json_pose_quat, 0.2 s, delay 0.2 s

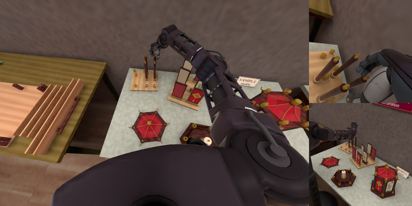R 678 -139 243, -1 0 -100, 92 39 -1, 41, tips 12 13 104, 20 66 105, 5 66 105, -8 34 55, -18 33 50. Base. Camera 115 -15 693, 46 -10 -88, -21 -98 0
{"arm": {"position": [0.678, -0.139, 0.243], "rotation": [0.004, -0.551, -0.834, 0.001], "gripper": 0.041, "thumb": [0.012, 0.013, 0.104], "index": [0.020, 0.066, 0.105], "middle": [0.005, 0.066, 0.105], "ring": [-0.008, 0.034, 0.055], "little": [-0.018, 0.033, 0.050]}, "base": [0.000, 0.000, 0.000]}

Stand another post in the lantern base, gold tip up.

{"arm": {"position": [0.681, -0.138, 0.234], "rotation": [0.002, -0.557, -0.830, 0.000], "thumb": [0.012, 0.012, 0.104], "ring": [-0.008, 0.034, 0.054], "little": [-0.017, 0.033, 0.050]}}
